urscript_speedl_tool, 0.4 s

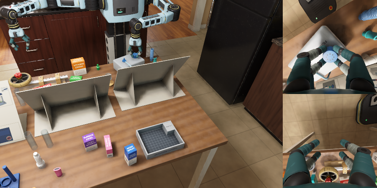R -771 708 1243, 0 100 0, 96 0 28, 50, tips 19 -33 131, 19 33 131, -19 33 131, -19 -33 131. L -19 771 1289, 0 100 0, 99 0 -13, 14, tips 19 15 130, 19 -15 131, -19 -15 131, -19 17 130. Base. Camera 1731, 2 66 75, 100 -3 0

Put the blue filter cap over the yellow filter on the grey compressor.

speedl(in_tool([0.001, 0.000, 0.000, 0.00, 0.00, 0.00]), a=5) # right
rq_move(140) # right
set_thumb([0.000, 0.000, 0.000]) # right
set_index([0.000, 0.000, 0.000]) # right
set_middle([0.000, 0.000, 0.000]) # right
set_ring([0.000, 0.000, 0.000]) # right
speedl(in_tool([0.001, 0.000, 0.000, 0.00, 0.00, 0.00]), a=5) # left
rq_move(175) # left
set_thumb([-0.002, 0.027, 0.003]) # left
set_index([0.000, -0.023, 0.001]) # left
set_middle([0.000, -0.026, 0.001]) # left
set_ring([0.000, 0.025, 0.001]) # left
set_base([0.000, 0.000, 0.000])
